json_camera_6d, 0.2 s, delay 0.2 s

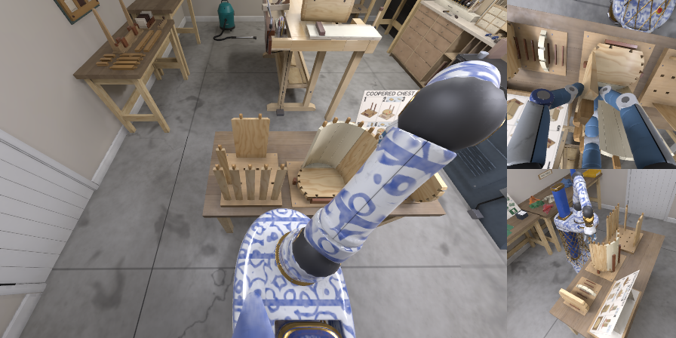R 490 -67 643, 3 54 84, -94 -28 21, 6, tips 0 -20 147, 6 3 146, -5 4 146. Base. Head 0 58. Camera 861, 0 -53 -85
{"arm": {"position": [0.490, -0.067, 0.643], "rotation": [-0.342, 0.799, -0.495, -0.939, -0.275, 0.205], "gripper": 0.006, "thumb": [0.000, -0.020, 0.147], "index": [0.006, 0.003, 0.146], "middle": [-0.005, 0.004, 0.146]}, "base": [0.000, 0.000, 0.000], "head": [0.001, 1.013]}

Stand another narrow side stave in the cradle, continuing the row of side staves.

{"arm": {"position": [0.490, -0.061, 0.651], "rotation": [-0.342, 0.799, -0.495, -0.939, -0.275, 0.205], "gripper": 0.007, "thumb": [0.000, -0.004, 0.139], "index": [-0.012, -0.007, 0.132], "middle": [0.014, -0.008, 0.132]}, "base": [0.000, 0.000, 0.000], "head": [0.002, 1.013]}
